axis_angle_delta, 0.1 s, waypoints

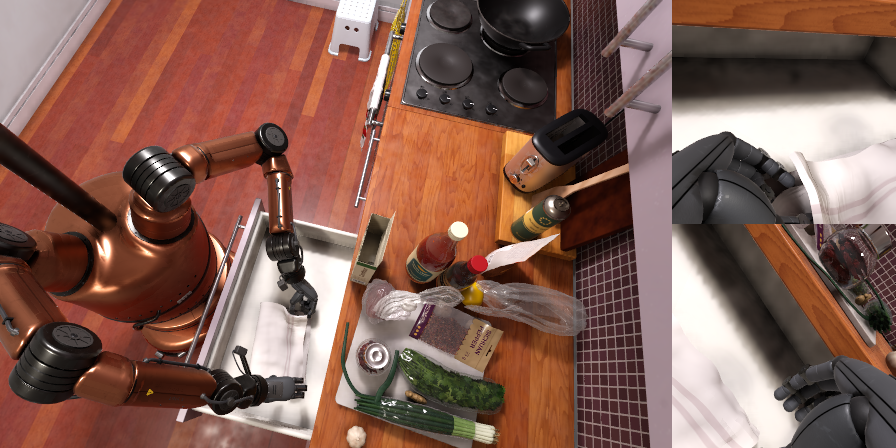R 537 195 806, 5 10 -99, 54 83 11, 45, tips 13 11 105, 18 68 105, 4 68 105, -11 68 102. L 399 304 762, 46 -64 -62, -58 -75 34, 16, tips 13 -19 104, 13 -60 106, 5 -36 62, -9 -34 56. Camera 549 261 1833, -29 24 -93, 52 85 6

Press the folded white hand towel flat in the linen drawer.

right position: 0.0 0.0 0.0; gripper: 4.5; thumb: 0.0 0.0 0.0; index: 0.0 0.0 0.1; middle: 0.0 0.0 0.0; ring: 0.0 0.0 0.0
left position: 0.1 0.3 -0.3; rotation: 0.69 -0.72 0.00 9.1; thumb: 0.0 0.0 0.0; index: 0.0 0.0 0.0; middle: 0.0 0.0 -0.1; ring: 0.0 0.0 0.0
